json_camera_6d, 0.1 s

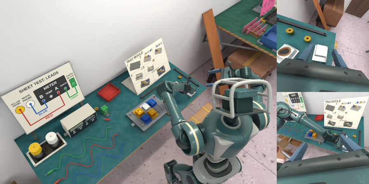R 447 -85 1382, -83 12 55, 31 -72 62, 110. L 417 -35 1722, 49 -1 87, 75 52 -41, 64. Base. Camera 1362, 4 -64 -77
{"right": {"position": [0.447, -0.085, 1.382], "rotation": [-0.472, -0.684, -0.557, 0.306, -0.719, 0.624], "gripper": 0.110}, "left": {"position": [0.417, -0.035, 1.722], "rotation": [0.451, -0.851, -0.268, 0.746, 0.524, -0.411], "gripper": 0.064}, "base": [0.000, 0.000, 0.000]}

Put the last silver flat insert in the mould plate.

{"right": {"position": [0.447, -0.085, 1.382], "rotation": [-0.472, -0.684, -0.557, 0.306, -0.719, 0.624], "gripper": 0.110}, "left": {"position": [0.416, -0.035, 1.722], "rotation": [0.451, -0.851, -0.269, 0.747, 0.525, -0.409], "gripper": 0.064}, "base": [0.000, 0.000, 0.000]}
